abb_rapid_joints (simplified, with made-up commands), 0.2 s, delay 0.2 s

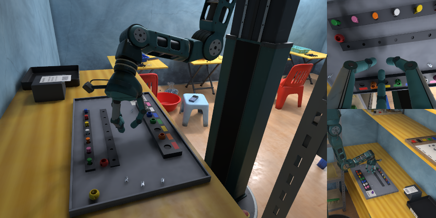R joints 2 6 98 26 -74 138, 465 34 61, -1 -1 -100, -77 -63 1, 28, tips 0 -23 152, 19 11 153, -19 11 152. Torso joints 744. Base. Camera 671 536 394, -50 -74 -46, -84 54 5
MoveAbsJ [1.7,5.9,98.1,25.8,-74.0,138.4], v10, fine, tool0;
g_MoveTo 28.2;
Set_thumb [0.0,-22.5,152.2];
Set_index [19.3,11.1,152.6];
Set_middle [-19.4,11.2,152.4];
Set_torso [744.5];
Set_base [0.0,0.0,0.0];

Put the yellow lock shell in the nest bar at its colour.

MoveAbsJ [-12.3,20.0,78.0,14.7,-60.6,156.4], v500, fine, tool0;
g_MoveTo 28.3;
Set_thumb [0.0,-22.6,152.2];
Set_index [19.2,11.5,152.5];
Set_middle [-18.7,10.7,152.3];
Set_base [-0.1,0.0,0.0];
